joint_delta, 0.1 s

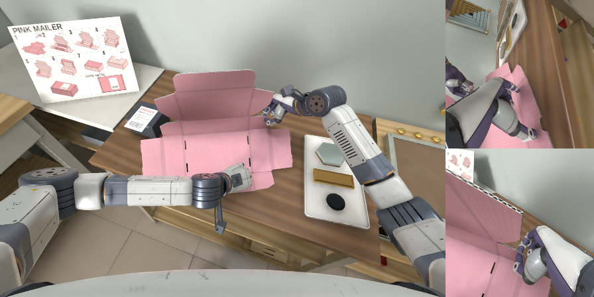R joints 32 30 -28 92 51 -64 29, 617 -142 128, -7 48 -87, 99 12 -2, 0, tips 18 37 107, 20 50 108, 7 45 63, -10 43 56, -22 42 51. L joints 48 26 -93 109 6 -54 16, 445 -39 19, 51 13 -85, -25 97 0, 64, tips 19 9 123, 17 -96 126, 6 -44 74, -10 -40 66, -21 -39 60. Torso joints 775. Base. Head 0 55. Camera 123 0 656, 58 0 -81, 0 -100 0

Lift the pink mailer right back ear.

R600437460303542422468500t501514492i503485489m500500501r500500500l501500500 L511502505525517473494501t497503500i500502500m500500500r500500500l500500500 B500500500
